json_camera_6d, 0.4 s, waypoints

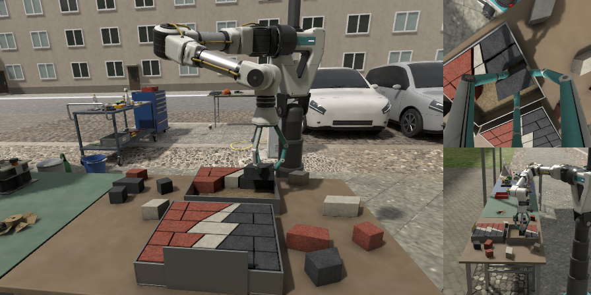R 143 66 810, 2 96 28, 40 25 -88, 51, tips 0 -28 198, 31 19 199, -28 16 199. Base. Camera 404, -2 -96 -28
{"arm": {"position": [0.143, 0.066, 0.810], "rotation": [0.918, -0.133, 0.373, 0.395, 0.249, -0.884], "gripper": 0.051, "thumb": [0.000, -0.028, 0.198], "index": [0.031, 0.019, 0.199], "middle": [-0.028, 0.016, 0.199]}, "base": [0.000, 0.000, 0.000]}

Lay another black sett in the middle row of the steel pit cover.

{"arm": {"position": [0.144, 0.085, 0.816], "rotation": [0.919, -0.130, 0.373, 0.394, 0.249, -0.885], "gripper": 0.037, "thumb": [-0.001, 0.000, 0.189], "index": [-0.001, 0.000, 0.189], "middle": [0.011, -0.012, 0.181]}, "base": [0.000, 0.000, 0.000]}
